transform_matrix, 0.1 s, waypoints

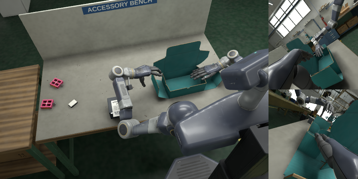R 504 -139 15, -14 39 -91, 4 92 39, 27, tips 50 106 74, 26 143 97, 4 153 102, -17 145 97, -41 124 84. L 487 221 172, 5 -49 -87, -8 86 -50, 96, tips 15 12 123, 21 -106 124, 4 -106 125, -13 -107 121, -27 -102 104. Base. Camera -312 444 1172, 60 -8 -79, -22 -97 -6
right matrix: -0.990 0.036 -0.136 0.504 -0.020 0.919 0.393 -0.139 0.140 0.392 -0.909 0.015; gripper: 0.027; thumb: 0.050 0.106 0.074; index: 0.026 0.143 0.097; middle: 0.004 0.153 0.102; ring: -0.017 0.145 0.097; little: -0.041 0.124 0.084
left matrix: -0.996 -0.076 0.048 0.487 -0.090 0.865 -0.494 0.221 -0.004 -0.497 -0.868 0.172; gripper: 0.096; thumb: 0.015 0.012 0.123; index: 0.021 -0.106 0.124; middle: 0.004 -0.106 0.125; ring: -0.013 -0.107 0.121; little: -0.027 -0.102 0.104
base: 0.000 0.000 0.000

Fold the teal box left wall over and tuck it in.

right matrix: -0.986 0.041 -0.160 0.501 -0.023 0.926 0.377 -0.141 0.163 0.376 -0.912 0.005; gripper: 0.030; thumb: 0.051 0.104 0.076; little: -0.042 0.126 0.078
left matrix: -0.996 -0.076 0.047 0.488 -0.090 0.865 -0.494 0.221 -0.003 -0.497 -0.868 0.172; thumb: 0.015 0.011 0.123; ring: -0.012 -0.106 0.122; little: -0.029 -0.104 0.102
